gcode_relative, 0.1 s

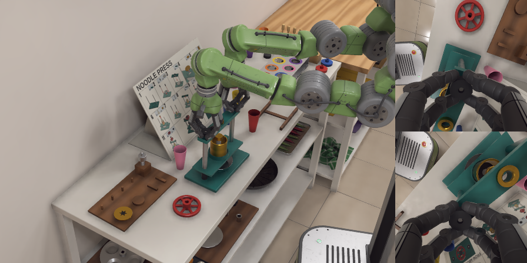R 546 16 216, 0 0 -100, 90 44 0, 3, tips 20 -10 147, 18 9 145, -18 7 145, -18 -3 144. L 609 174 216, 0 0 -100, 100 -8 0, 4, tips 19 9 145, 18 -11 146, -18 -9 145, -18 11 145. Base. Camera 390 1429 1216, 15 -77 -62, -98 -20 1

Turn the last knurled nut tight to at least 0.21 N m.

T1 G91 G1 X0.5 Y-0.6 Z0.1 A0.0 B0.0 C-11.7 S0.0
T2 G91 G1 X-0.6 Y-0.3 Z0.0 A0.0 B0.4 C-11.7 S0.0
T2 M100 (thumb) 0.0 -2.1 -1.0
T2 M100 (index) 0.0 1.6 0.1
T2 M100 (middle) 0.0 1.9 -0.9
T2 M100 (ring) 0.0 -1.6 -0.9
